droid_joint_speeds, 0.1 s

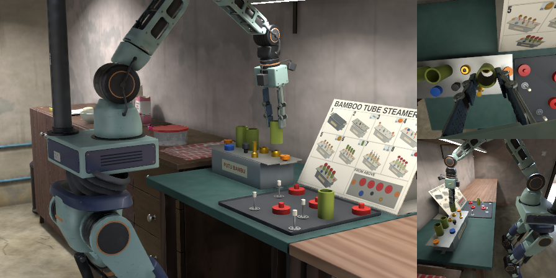R joints 9 33 15 92 -11 48 2, 602 28 991, 15 2 -99, 14 -99 0, 42. Torso joints 373. Base. Camera -650 -1540 1283, 53 83 -17, 84 -54 -1

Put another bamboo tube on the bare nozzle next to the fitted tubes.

[-0.37, 0.09, -0.03, -0.11, -0.07, 0.02, 0.37, 0.73, 0.000, 0.000, 0.000, 0.00]
